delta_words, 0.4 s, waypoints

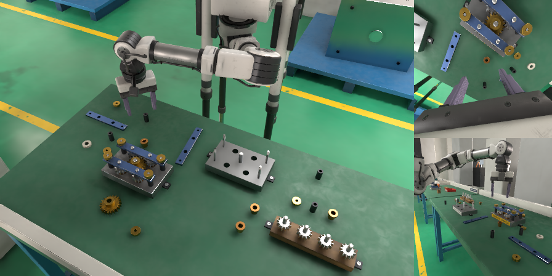R -214 704 796, 0 100 0, -94 0 -35, 70. Base. Camera 887, -1 73 69, 100 1 0

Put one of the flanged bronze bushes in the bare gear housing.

R left 11 down 60 away 2 ccw 29 close 27
